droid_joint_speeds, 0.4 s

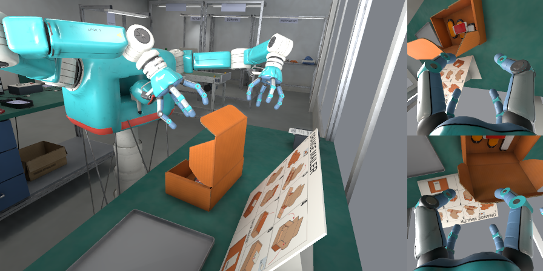R joints 95 71 -72 127 73 -66 34, 482 -166 293, 60 25 -76, 44 69 58, 90, tips 0 -52 123, 52 0 123, 0 52 123, -52 0 123. L joints 85 53 -58 75 111 -85 -11, 553 174 277, 2 -47 -88, -60 70 -38, 89, tips 0 52 123, 52 0 123, 0 -51 123, -52 0 123. Torso joints 410. Base. Camera 857 -648 475, -52 77 -37, 82 57 5

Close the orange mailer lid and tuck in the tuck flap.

[-0.06, -0.46, 0.06, -1.49, 1.42, -0.27, -1.61, 0.28, 0.000, 0.000, 0.000, 0.000, 0.000, 0.000, 0.000, 0.000, 0.000, 0.000, 0.000, 0.000, 0.15, -0.19, -0.13, -0.01, -0.01, 0.12, 0.23, 0.29, 0.000, 0.000, 0.000, 0.000, 0.000, 0.000, 0.000, 0.000, 0.000, 0.000, 0.000, 0.000, 0.000, 0.000, 0.000, 0.000]
